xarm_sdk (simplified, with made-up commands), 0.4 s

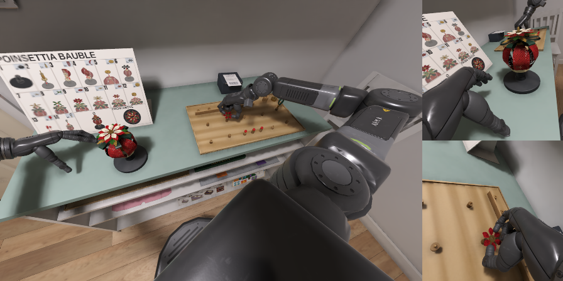R 389 -470 843, 0 0 -100, 95 30 0, 17, tips 17 24 106, 17 68 108, 6 44 68, -10 41 61, -22 40 55. L 562 84 861, -37 -39 -85, -31 91 -29, 96, tips 15 12 123, 21 -106 124, 4 -106 125, -13 -107 122, -28 -104 102. Base. Head -43 49. Camera 100 -55 1305, 40 -44 -80, -67 -74 7
right.set_servo_cartesian([388.7, -470.2, 842.8, 180.0, -0.2, 107.6])
right.set_gripper_position(149)
right.move_thumb(16.7, 23.8, 106.5)
right.move_index(17.4, 67.7, 108.2)
right.move_middle(6.3, 43.6, 68.3)
right.move_ring(-10.3, 41.0, 60.7)
right.move_little(-21.5, 40.3, 54.9)
left.set_servo_cartesian([562.4, 84.2, 861.0, -161.3, -26.8, -170.0])
left.set_gripper_position(850)
left.move_thumb(15.1, 12.0, 123.1)
left.move_index(21.1, -105.7, 124.2)
left.move_middle(4.0, -106.2, 125.3)
left.move_ring(-12.5, -106.9, 121.5)
left.move_little(-28.1, -104.4, 102.2)
base.move(0.0, 0.0, 0.0)
head.move(-42.5, 49.0)

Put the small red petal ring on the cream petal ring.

right.set_servo_cartesian([391.1, -460.4, 848.8, 180.0, -0.2, 109.6])
right.set_gripper_position(120)
right.move_thumb(16.6, 25.3, 105.5)
right.move_index(18.0, 63.7, 106.4)
right.move_middle(6.3, 43.6, 69.0)
right.move_ring(-10.5, 41.1, 60.4)
right.move_little(-21.1, 40.3, 54.9)
left.set_servo_cartesian([562.6, 84.3, 860.9, -161.2, -26.8, -170.1])
base.move(0.0, 0.1, 0.0)
